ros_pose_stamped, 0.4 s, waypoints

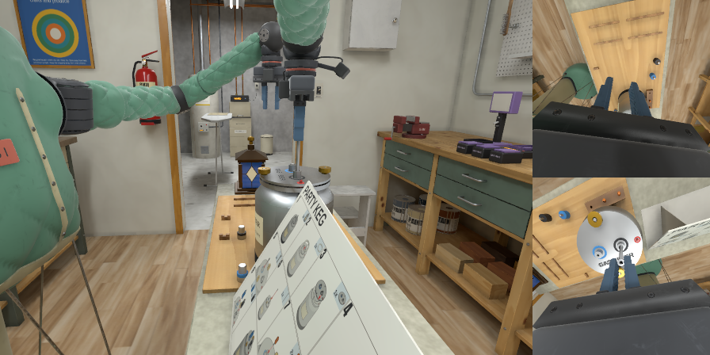R 655 165 1099, 0 0 -100, 0 -100 0, 12. L 592 525 1144, -1 0 -100, 97 -26 0, 30. Base. Camera 598 -499 1189, -2 96 -27, 100 2 1
right_pose: {position: {x: 0.6548, y: 0.1649, z: 1.0987}, orientation: {x: -1.000, y: 0.000, z: 0.001, w: 0.000}}
right_gripper: {position: 0.0117}
left_pose: {position: {x: 0.5915, y: 0.5254, z: 1.1444}, orientation: {x: -0.793, y: -0.609, z: 0.003, w: 0.001}}
left_gripper: {position: 0.0296}
base: {forward: 0.0000, left: 0.0000, turn_left: 0.000}

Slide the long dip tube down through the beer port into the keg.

right_pose: {position: {x: 0.6543, y: 0.1644, z: 1.0503}, orientation: {x: -1.000, y: 0.000, z: 0.000, w: 0.000}}
right_gripper: {position: 0.0000}
left_pose: {position: {x: 0.5915, y: 0.5253, z: 1.1444}, orientation: {x: -0.793, y: -0.609, z: 0.003, w: 0.001}}
base: {forward: 0.0001, left: 0.0000, turn_left: 0.000}
